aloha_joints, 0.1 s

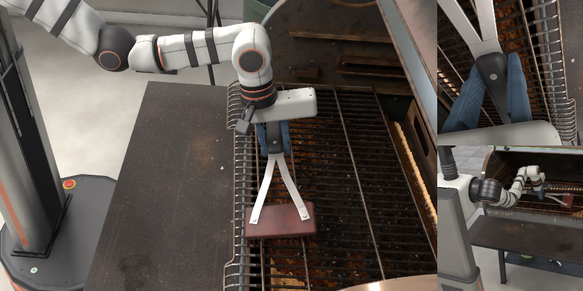R joints 44 0 61 -7 -91 -90, 583 -248 181, 24 -12 -96, -97 0 -24, 32. Torso joints 810. Camera 506 -912 805, -2 73 -69, 100 7 4
[0.771, -0.006, 1.056, -0.126, -1.581, -1.573, 0.34, 0.810]

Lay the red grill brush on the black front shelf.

[0.772, -0.011, 1.059, -0.139, -1.582, -1.573, 0.00, 0.810]
